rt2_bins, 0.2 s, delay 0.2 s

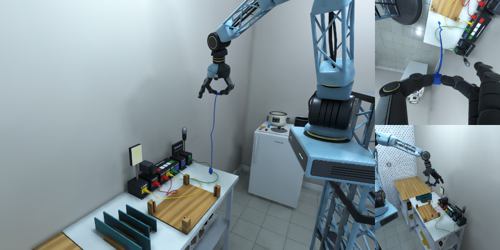R 535 -184 564, 2 -38 -93, 100 -3 3, 14, tips 0 -20 158, 30 94 177, 0 17 160, -30 94 176. Camera 382 921 710, 27 -92 -28, -96 -29 1

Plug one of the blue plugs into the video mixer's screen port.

0 128 128 128 128 128 128 255 128 128 128 128 128 128 128 128 128 128 128 128
